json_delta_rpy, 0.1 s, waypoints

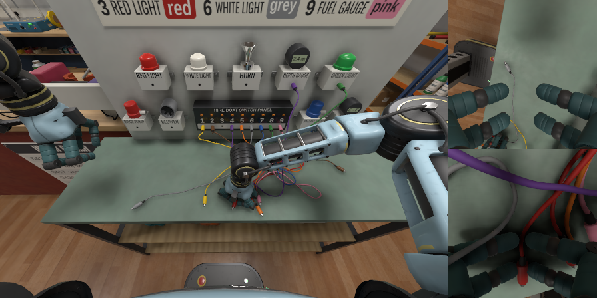R 351 -46 -8, 0 1 -100, -42 -91 0, 5, tips 19 -11 109, 19 11 109, -19 12 109, -19 -12 109. L 362 328 221, 0 0 -100, 96 27 0, 25, tips 19 21 109, 19 -21 109, -19 -21 109, -19 21 109. Base. Head 0 48. Camera 131 1 502, 67 0 -74, 0 -100 0

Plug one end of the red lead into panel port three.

{"right": {"position": {"x": 0.0, "y": -2.0, "z": -4.0}, "rotation": {"roll": 0.0, "pitch": 0.2, "yaw": 0.0}, "grip": 0.00, "thumb": {"thumb_x": 0.0, "thumb_y": 5.0, "thumb_z": 0.0}, "index": {"index_x": 0.0, "index_y": -5.1, "index_z": 0.0}, "middle": {"middle_x": 0.0, "middle_y": -1.5, "middle_z": 0.1}, "ring": {"ring_x": 0.0, "ring_y": 1.4, "ring_z": 0.1}}, "left": {"position": {"x": 0.3, "y": 0.0, "z": -0.8}, "rotation": {"roll": 0.0, "pitch": 0.0, "yaw": 0.2}, "grip": 0.24, "thumb": {"thumb_x": 0.0, "thumb_y": 0.7, "thumb_z": -0.2}, "index": {"index_x": 0.0, "index_y": -0.9, "index_z": 0.0}, "middle": {"middle_x": 0.0, "middle_y": -0.5, "middle_z": 0.0}, "ring": {"ring_x": 0.0, "ring_y": 0.6, "ring_z": 0.0}}, "base": {"forward": 0.0, "left": 0.4, "turn_left": 0.0}, "head": {"pan": -1.0, "tilt": -0.6}}
